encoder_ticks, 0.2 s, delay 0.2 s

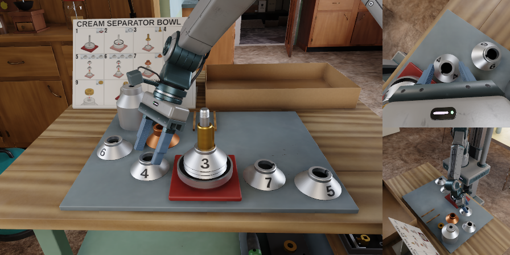R joints -38 39 2 93 35 55 65, 412 435 57, -34 36 -87, 74 67 -1, 62. Torso joints 458. Base. Camera -69 308 393, 87 6 -50, 5 -100 -3
1615,2495,2073,3107,2451,2675,2789,62,458,0,0,2048

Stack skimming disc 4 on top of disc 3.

1616,2499,2074,3109,2453,2669,2784,62,458,0,0,2048
